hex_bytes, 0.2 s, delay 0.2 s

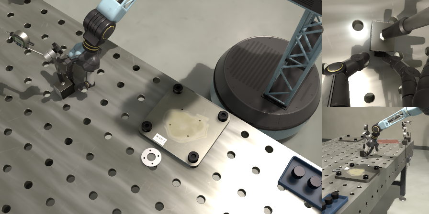R -282 1264 829, -39 89 -24, -68 -10 73, 26, tips 0 -26 176, 30 122 159, 0 24 179, -30 122 159. Camera 1298, 3 87 50, 100 -3 0

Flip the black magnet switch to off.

8267E87C77997F57CCE328008008008008008008007F47F8800800800
